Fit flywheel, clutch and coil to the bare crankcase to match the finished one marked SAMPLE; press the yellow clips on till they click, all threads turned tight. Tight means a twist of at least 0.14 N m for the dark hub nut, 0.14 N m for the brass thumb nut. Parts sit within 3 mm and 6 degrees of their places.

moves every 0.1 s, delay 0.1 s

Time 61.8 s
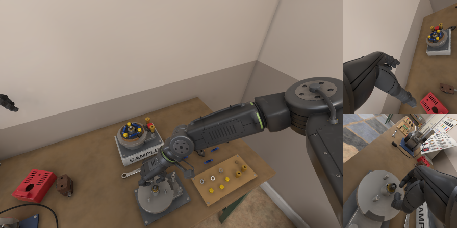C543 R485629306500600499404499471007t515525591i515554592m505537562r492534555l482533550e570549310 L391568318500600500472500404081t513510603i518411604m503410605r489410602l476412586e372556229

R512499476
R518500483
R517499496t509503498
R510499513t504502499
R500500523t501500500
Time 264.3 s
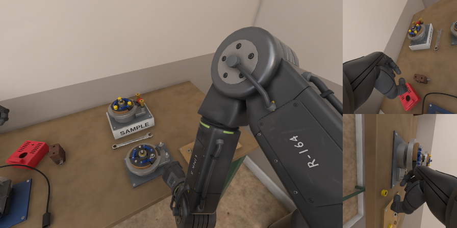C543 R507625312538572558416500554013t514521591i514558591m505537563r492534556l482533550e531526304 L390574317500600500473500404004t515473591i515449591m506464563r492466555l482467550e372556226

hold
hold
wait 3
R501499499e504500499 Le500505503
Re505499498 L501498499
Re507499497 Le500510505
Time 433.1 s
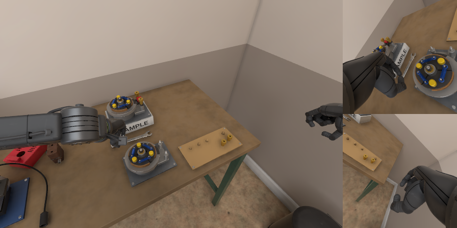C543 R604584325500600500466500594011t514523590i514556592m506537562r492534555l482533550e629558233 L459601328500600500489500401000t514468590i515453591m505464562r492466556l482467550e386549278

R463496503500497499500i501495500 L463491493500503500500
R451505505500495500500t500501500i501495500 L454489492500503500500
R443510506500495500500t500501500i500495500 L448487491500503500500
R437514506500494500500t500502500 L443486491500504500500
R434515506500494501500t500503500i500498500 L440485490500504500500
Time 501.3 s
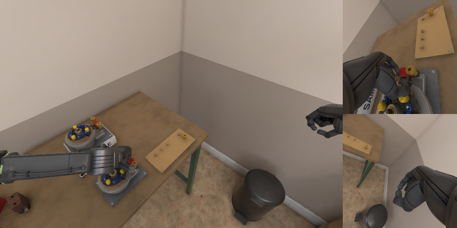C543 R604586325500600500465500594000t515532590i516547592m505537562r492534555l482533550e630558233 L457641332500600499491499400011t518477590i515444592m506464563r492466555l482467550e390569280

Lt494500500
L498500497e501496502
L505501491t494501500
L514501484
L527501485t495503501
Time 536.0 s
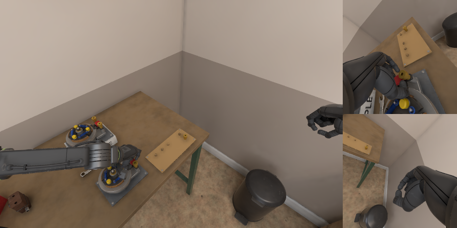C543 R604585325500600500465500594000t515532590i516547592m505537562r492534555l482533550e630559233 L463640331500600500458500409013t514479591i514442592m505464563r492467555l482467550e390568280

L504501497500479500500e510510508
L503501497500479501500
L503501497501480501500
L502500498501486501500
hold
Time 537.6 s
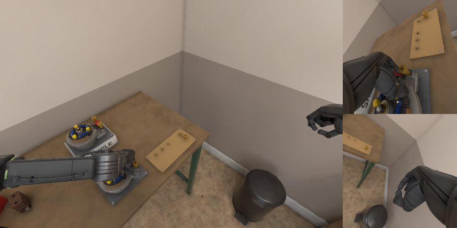C543 R604585325501600500465500594000t515532590i516547592m505537562r492534555l482533550e630559233 L463641328499600500492500400011t514477591i514442592m505464563r492466555l482467550e393573281

L534500512
L521500518i501505499m500500499
L491498519
L469498509
L461499496
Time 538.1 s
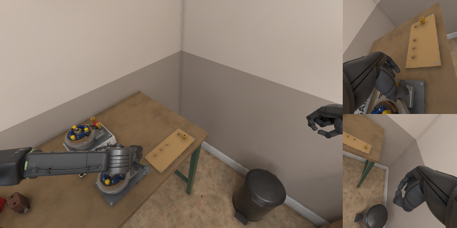C543 R604586325500600500465500594000t515532590i516547592m505537562r492534555l482533550e628559233 L466641333499600500490500400011t515477590i514444592m505464562r492466556l482467551e395573286

L470500485t496500500
L487501479t490501500e490499489
L511501481t492499499e505503504
L531500489t498500500e520508518
L535499501e524508522
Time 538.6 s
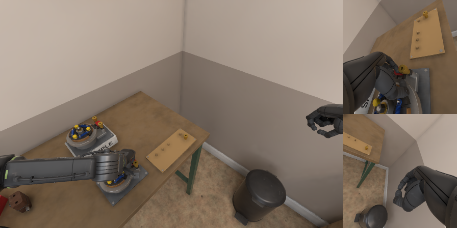C543 R604585325501600500465500594000t515532590i516547592m505537562r492534555l482533550e631559233 L463641328499600500491500400012t514478590i514443592m505464562r492466556l482467551e392572280

L531499511e523505521
L510499517i501506498
L484499518i500501499
L468499510
L462499497
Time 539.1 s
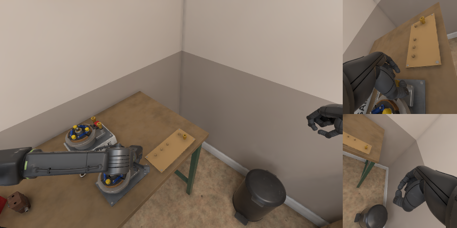C543 R604586325500600500465500594000t515532590i516547592m505537562r492534555l482533550e629559233 L467641333499600500490500401012t515478591i514444591m505464562r492466556l482467551e396573286

L475500491
L495501491t490498499
L513501493t496498499
L516500496
hold
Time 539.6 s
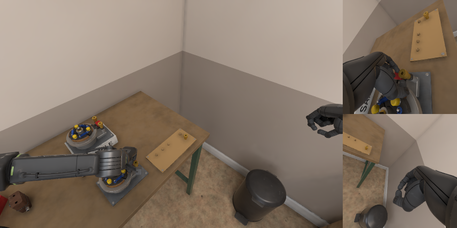C543 R604585325501600500465500594000t515532590i516547592m505537562r492534555l482533550e630558233 L464641331500600500490500400011t514478590i514444591m505464562r492466556l482467551e393573282

hold
L500499498
Lt501500500
hold
L500499499500495500500
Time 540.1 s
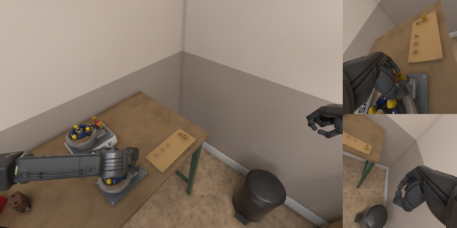C543 R604585325500600500465500594000t515532590i516547592m505537562r492534555l482533550e630559233 L465641330500600500490500401011t514477590i514444591m505464562r492466556l482467551e394573283

L500498499500490500500e506502505
L500498499500486500500
L500498499500486500500
L499498499500490500500
hold
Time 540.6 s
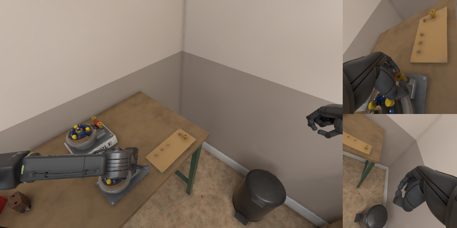C543 R604585325500600500465500594000t515532590i516547592m505537562r492534555l482533550e629559233 L465641330500600500505500400011t515477590i514444591m505464562r492466556l482467551e396575284

hold
hold
Lt500497500i500502500
L500500499t500495500i501505500
hold
Li500499500
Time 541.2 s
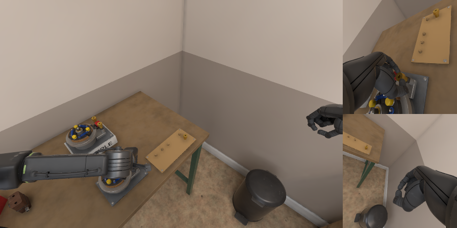C543 R604585325500600500465500594000t515532590i516547592m505537562r492534555l482533550e630559233 L465641330500600500508500400007t515474590i515446592m505464562r492466556l482467551e397575285

Lt500499498i500504498r500500499l500500499
Lt501491495i502511494m500500498r500500498l500500498
Lt502484491i504518490m500500497r500500497l501500498
Lt502482491i504519489l501500498
Lt502481490m500500497r500500498l501500498
Lt502485493i503516492r500500498
Lt501489495i502513494m500500497r500500498l500500498
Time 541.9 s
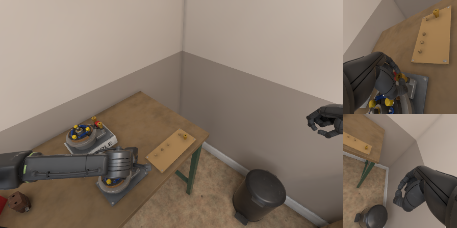C543 R604585325500600500465500594000t515532590i516547592m505537562r492534555l482533550e630559233 L465640330500600500508500400006t515474590i515446592m505464558r492466552l483467547e397575285

Lt501487493i502515492r500500498l500500498
Lt501485492i503516490m500500497r500500498
Lt502483491i504518489r500500498l500500498
Lt502481489i504519487m500500498r500499498
Lm500499498l500499498
hold
Lm500499499r499499499
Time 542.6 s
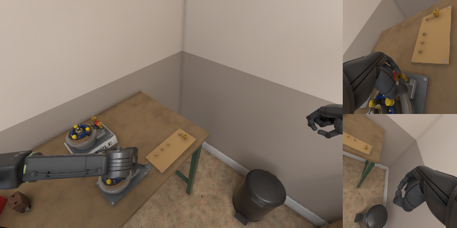C543 R604585325500600500465500594000t515532590i516547592m505537562r492534555l482533550e630559233 L465640330500600500508500400006t515473590i515446592m505463553r492466548l482466544e397575285

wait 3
L500500499500505500500
L500500499500509500500
L500500499500513500500
L500500499501514500500
L500500499501515500500e493492496
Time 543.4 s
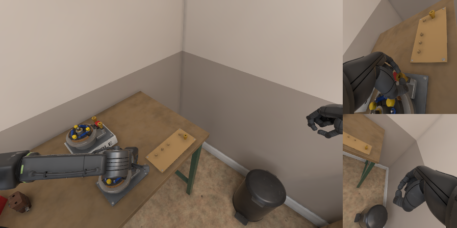C543 R604585325500600500465500594000t515532590i516547592m505537562r492534555l482533550e630559233 L465640330500600500500500400006t516473590i515446592m505462553r491465548l482466543e396574284

L500500499500515500500
L501500499500515500500
L501500499500515500500
L501500499500515500500
L501500499500515499500
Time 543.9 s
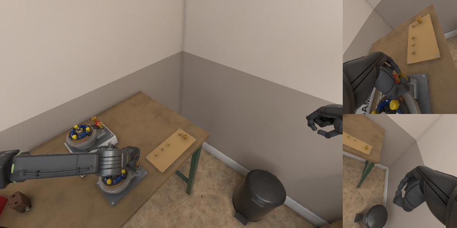C543 R604586325500600500465500594000t515532590i516547592m505537562r492534555l482533550e630559233 L465641330499600500479500402006t518473590i515446592m505462553r491465548l482466543e393571282

L500500499500514499500
L499500499501514500500t499481489i504520487r500499499l500499499
L499500499501514500500
L499500499500514500500
L499500500500514500500
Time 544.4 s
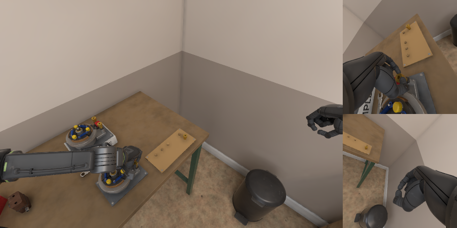C543 R604586325500600500465500594000t515532590i516547592m505537562r492534555l482533550e629559233 L465641330499600500458500409005t518473590i515447592m505462553r491464547l482465542e391568281

L499500500500514500500e499490502
L499500499500514500500
L499500499500514500500
L499500499500514500500t496484491i504518488
L499500499500515499500t496483490i504519487
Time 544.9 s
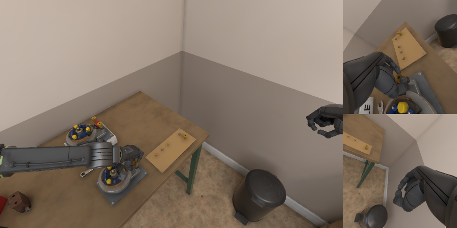C543 R604586325500600500465500594000t515532590i516547592m505537562r492534555l482533550e630559233 L465640330499600500442499419004t519472590i515448592m505462553r491464547l482465542e390565281

L499500499500514499500t496482489i505520486
L499500500501513499500
L499500500501510500500t495483489
hold
Lt497482488i504519487
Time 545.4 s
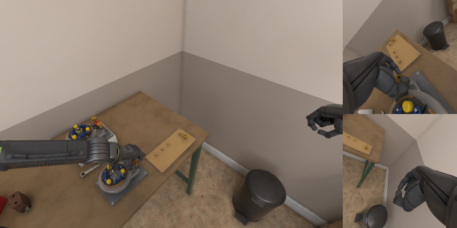C543 R604585325500600500465500594000t515532590i516547592m505537562r492534555l482533550e629559233 L465640330500600500427500432003t520471590i515448592m505462553r491464547l482465542e391561283

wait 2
Lt497483489
Lt496488493i503513491m500500502r500500501l500500501
Lt496500498i500503497m500500505r500501505l501501503
L498500499t495508502i500495500m500501509l501502506
Lt494510502i499493500r500501507l500501504
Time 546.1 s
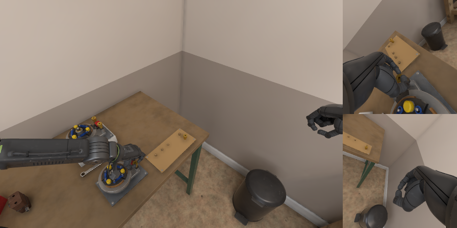C543 R604586325500600500465500594000t515532590i516547592m505537562r492534555l482533550e629559233 L465640330500600501426500433002t521470590i515448592m505463555r492465548l482465543e391560283

Lt494510503i499492501
Lt495505500i499497500m500500502r500501503l500500501
Lt498500499l500500501
Li500501500l500500501
Ll500500501
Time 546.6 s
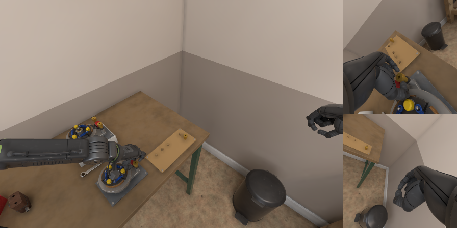C543 R604585325500600500465500594000t515532590i516547592m505537562r492534555l482533550e630559233 L465641330500600501426500433016t513481591i514442591m505464562r492466555l482466548e391560283

hold
hold
L500500499500493500500
L500500499500486500500l501500501
L500500499500481500500e499514496
L499500499500480500500
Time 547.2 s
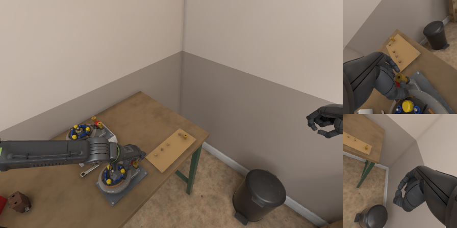C543 R604585325500600500465500594000t515532590i516547592m505537562r492534555l482533550e630559233 L465641330499600500432500426014t514479591i514442592m505464562r492466555l482467549e390564282

L499500499500479500500l500501500
L499500499500479500500
L499500499501479500500
L499500499501479500500
L499500499501479500500
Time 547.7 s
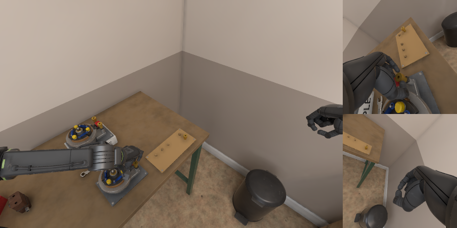C543 R604586325500600500465500594000t515532590i516547592m505537562r492534555l482533550e630559233 L465641330499600500455499411014t514479591i514442592m505464562r492467555l482467550e391568281

L499500499500479500500
L500500499500479500500e507508506
L500500499500480500500
L500500499501486500500
hold
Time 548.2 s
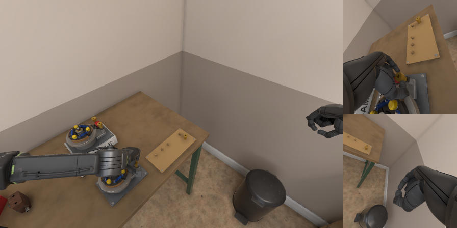C543 R604585325500600500465500594000t515532590i516547592m505537562r492534555l482533550e630559233 L465641330500600500484500401014t514479591i514442592m505464562r492467555l482467550e393572283

hold
hold
hold
L485499501t500498499i500502499
L475499501t501495499i501504499m500500498r500499499l500500499
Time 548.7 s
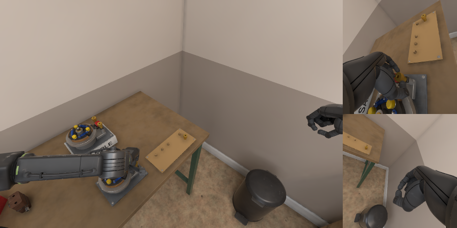C543 R604585325500600500465500594000t515532590i516547592m505537562r492534555l482533550e630559233 L465641330500600500490500400014t514479591i514442592m505464562r492467555l482467550e394573283

L483499493t500499500i500501500m499500500r500499500l500500501
L502499485t501497499i501503499m500500499r500500499l500500499
L523500486t500501501i500499501m500500501r500500501l500500501e513506512
L534500495
L534500506i500501500
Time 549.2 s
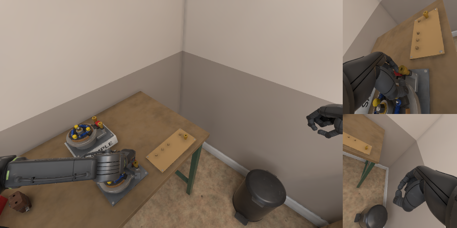C543 R604585325501600500465500594000t515532590i516547592m505537562r492534555l482533550e631559233 L463641328499600501492501400011t514476590i514441592m505464562r492466555l482467550e393573280

L528500515t500501500
L499499519i501504499
L475499515500501500500
L463500503
L465500491
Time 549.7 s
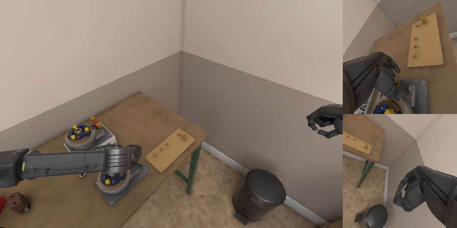C543 R604586325500600500465500594000t515532590i516547592m505537562r492534555l482533550e629559233 L465641333500600500490500401011t519478591i515444592m505464562r492466556l482467550e395574285

L480500482t494500500e485494486
L500500479t492497499i500499500
L523500484t497499500
L536500494
L533499506t499500500
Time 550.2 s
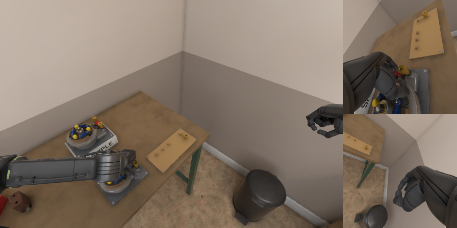C543 R604585325501600500465500594000t515532590i516547592m505537562r492534555l482533550e631559233 L463641328499600500491500400013t515478591i514440593m505464562r492466556l482467550e393573281

L523499515i501507498
L496499519
L474499516
L463500504e479489483
L467499492
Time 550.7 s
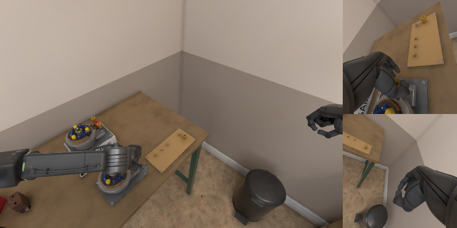C543 R604586325500600500465500594000t515532590i516547592m505537562r492534555l482533550e629559233 L466641333500600500489500401012t520478591i514444591m505464562r492466556l482467550e395574285

L485500489
L505500492t490496498
L516501495t497498499
Lt499500500
L506499498
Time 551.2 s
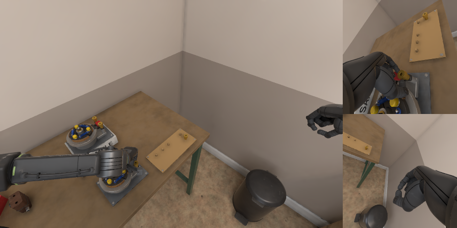C543 R604585325501600500465500594000t515532590i516547592m505537562r492534555l482533550e630558233 L464641331500600500490500401010t514477590i514444591m505464562r492466556l482467550e394573282

Lt501501500
Lt501500500
hold
hold
L500499499500495500500
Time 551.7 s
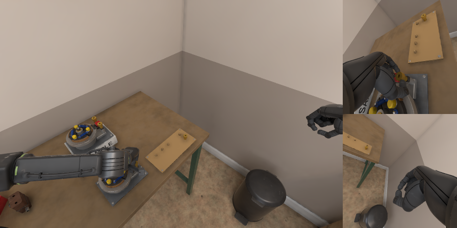C543 R604585325500600500465500594000t515532590i516547592m505537562r492534555l482533550e630559233 L465641330500600500490500401011t514478591i514444591m505464562r492466556l482467550e394574283

L500498499500490500500
L500498499500486500500
L500498499500486500500
L500499499500490500500
hold
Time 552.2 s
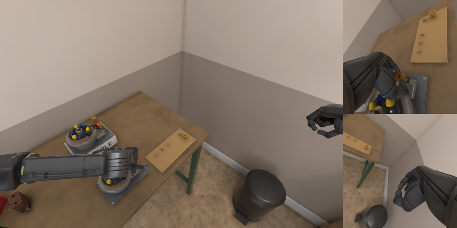C543 R604586325500600500465500594000t515532590i516547592m505537562r492534555l482533550e629559233 L465641330500600500504500400011t514477591i514444591m505464562r492466556l482467550e396575284

hold
hold
Lt500497500i500503500
Lt500495500i501505500
hold
Li500499500
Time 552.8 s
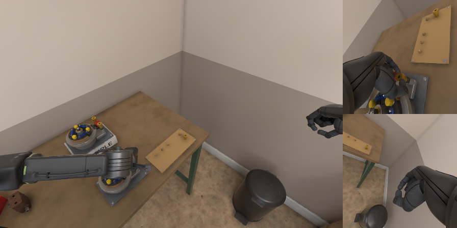C543 R604586325500600500465500594000t515532590i516547592m505537562r492534555l482533550e630559233 L465641330500600500507500400007t514474591i515446592m505464562r492466556l482467550e397576284

Lt501495497i501507496m500500499r500500499l501500499
Lt502487493i503515492m500500497r500500497l501500498
Lt502482489i504520488
Lm500500497l501500498
Lt502480489i499519488m500500497r500500498l501500498
Lt504480488i502519487r500500498
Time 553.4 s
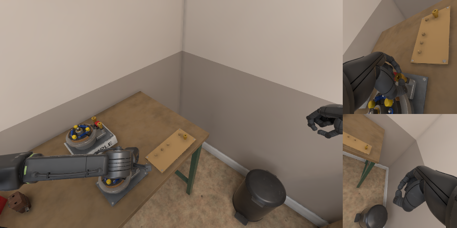C543 R604586325500600500465500594000t515532590i516547592m505537562r492534555l482533550e629559233 L465641330500600500507500400006t513474591i516447592m505463559r492466553l483467548e397576284

Lm500500497r500500498l500500498
hold
Lt505480488m500500498r500500498l500500498
Lm500500498r500500498
hold
L497500499500501500500t506480487m500499498r500499498l500499499
L497500499500506500500
L497500499500510500500e494492498
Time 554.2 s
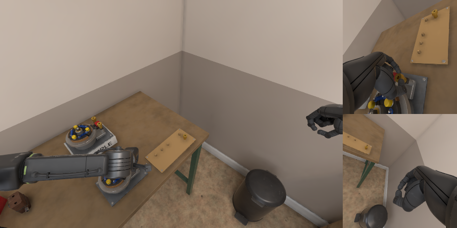C543 R604586325500600500465500594000t515532590i516547592m505537562r492534555l482533550e629559233 L465641330500600500506500400006t513474591i516447592m505463553r492466549l482467544e396576284

L497499499501513500500
L497499499501513500500
L497499499500514500500r499499499l500499499
L497500499500514500500
L498500499500514500500
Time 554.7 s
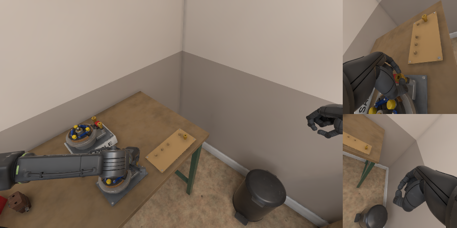C543 R604586325500600500465500594000t515532590i516547592m505537562r492534555l482533550e629559233 L465641330500600500489500401006t515474591i515447592m505462553r492465548l482466544e394573283

L498500499500514500500
L498499499500514500500
L498499499500514500500
L499499499500514500500
L499499499500514500500t500481488i504519487r500499499
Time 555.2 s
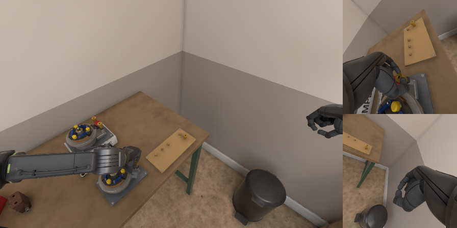C543 R604586325500600500465500594000t515532590i516547592m505537562r492534555l482533550e630559233 L465641330499600500467500406006t519473590i515447592m505462553r491465547l482465543e391570281

L499499499500514499500t499483490i504518489
L499499499501514499500t498488493i503514492m500499499l500499499e498491500
L499499499501514500500t496492496i502509495
L499499499500514500500t496491495i502510494
L499499499500514500500t496489494i502512493
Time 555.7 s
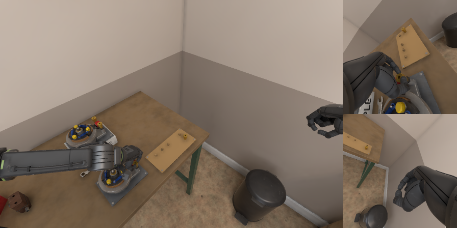C543 R604586325500600500465500594000t515532590i516547592m505537562r492534555l482533550e629559233 L465641330500600500448500414005t519473590i515448592m505462552r491464547l481464542e390567281

L499499500500514500500t497487493i503514492
L498499500500514500500t497485492i503515491m500501501l500500501
L498499500500512500500t497484490i504517489
L498499500500509500500t497482489i504519487
L499499500500507500500
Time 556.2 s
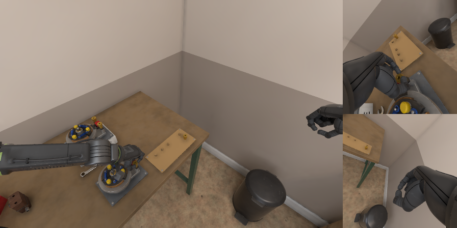C543 R604586325500600500465500594000t515532590i516547592m505537562r492534555l482533550e629559233 L465641330499600500433500426004t520472590i515448592m505462553r491464547l481464543e390563282

L499499499500506500500
L499499499500505499500t495482489
L498500499500505499500
hold
hold
